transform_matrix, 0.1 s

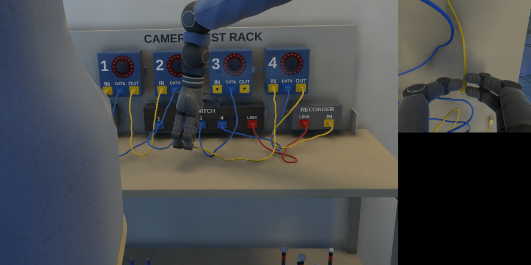R 752 -316 857, 0 13 -99, -95 31 4, 3, tips 0 -15 159, 15 10 160, -15 12 161. Camera -501 -284 1294, 95 -5 -30, -6 -100 -3
matrix: -0.311 -0.950 0.004 0.752 -0.942 0.309 0.129 -0.316 -0.123 0.037 -0.992 0.857; gripper: 0.003; thumb: 0.000 -0.015 0.159; index: 0.015 0.010 0.160; middle: -0.015 0.012 0.161

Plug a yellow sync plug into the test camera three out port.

matrix: -0.501 -0.866 -0.004 0.742 -0.857 0.495 0.147 -0.332 -0.125 0.077 -0.989 0.911; gripper: 0.000; thumb: 0.000 0.003 0.147; index: 0.015 -0.004 0.152; middle: -0.015 -0.006 0.150
